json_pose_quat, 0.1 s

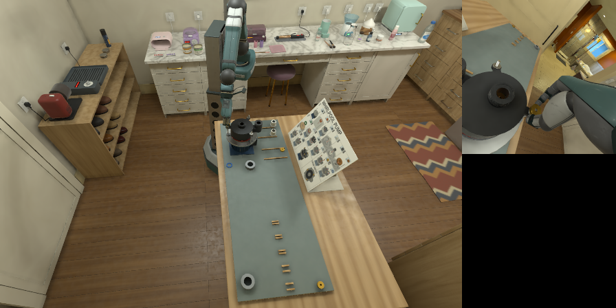R 110 -592 1076, 0 0 -100, 6 -100 0, 13, tips 17 27 125, 15 67 126, 7 44 72. Base. Camera 317 -1447 1921, -14 61 -78, 98 21 0
{"arm": {"position": [0.110, -0.592, 1.076], "rotation": [0.000, 1.000, 0.028, 0.001], "gripper": 0.013, "thumb": [0.017, 0.027, 0.125], "index": [0.015, 0.067, 0.126], "middle": [0.007, 0.044, 0.072]}, "base": [0.000, 0.000, 0.000]}

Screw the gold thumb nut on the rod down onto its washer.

{"arm": {"gripper": 0.017, "thumb": [0.009, 0.026, 0.124], "index": [0.021, 0.068, 0.126], "middle": [0.007, 0.044, 0.071]}}
